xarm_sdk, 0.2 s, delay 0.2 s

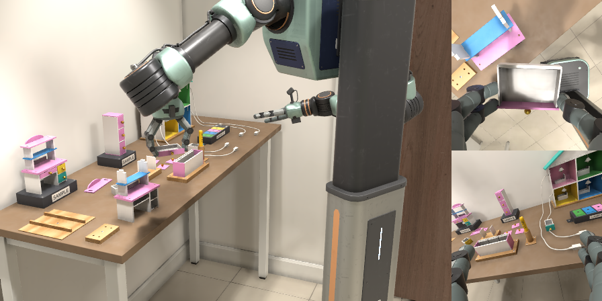R 528 -169 176, 73 64 -26, 57 -77 -28, 126, tips 0 -75 146, 12 74 147, -12 74 147. L 309 339 211, 3 -1 -100, -20 -98 0, 69, tips 0 45 146, 12 -41 147, -12 -42 146. Base. Camera -977 1033 682, 78 -54 -31, -57 -82 -1
right.set_servo_cartesian([528.1, -168.9, 176.4, -132.8, -67.5, -8.1])
right.set_gripper_position(850)
right.move_thumb(0.0, -74.9, 145.6)
right.move_index(11.5, 73.6, 146.7)
right.move_middle(-11.5, 73.6, 146.7)
left.set_servo_cartesian([308.8, 338.8, 211.1, 179.9, -1.7, -11.3])
left.set_gripper_position(466)
left.move_thumb(0.0, 44.8, 145.5)
left.move_index(11.5, -40.6, 146.5)
left.move_middle(-11.5, -42.2, 146.5)
base.move(0.0, 0.0, 0.0)

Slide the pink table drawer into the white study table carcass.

right.set_servo_cartesian([528.1, -169.0, 176.5, -132.8, -67.6, -8.2])
left.set_servo_cartesian([305.4, 361.7, 148.1, 179.8, -1.3, 6.9])
left.set_gripper_position(365)
left.move_thumb(0.0, 31.3, 144.5)
left.move_index(11.5, -29.9, 145.5)
left.move_middle(-11.5, -31.5, 145.6)
base.move(0.1, 0.0, 0.0)
